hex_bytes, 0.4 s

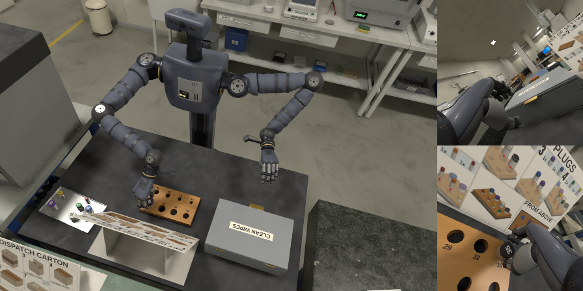R -243 1147 599, 0 100 -1, -44 -1 -90, 25, tips 14 24 124, 25 66 125, 6 63 125, -11 43 56, -22 42 51. L 266 1046 675, -5 69 -72, 4 72 69, 50, tips 15 -15 124, 21 -79 126, 4 -79 125, -12 -80 122, -27 -82 110. Base. Camera 2005, 5 77 63, 100 -6 0

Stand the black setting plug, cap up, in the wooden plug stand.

7EF7EB797800800800E658008008008008008008008008008008008008008008008008008008008008007C1800800800800800800800800800800800800800800800800800800
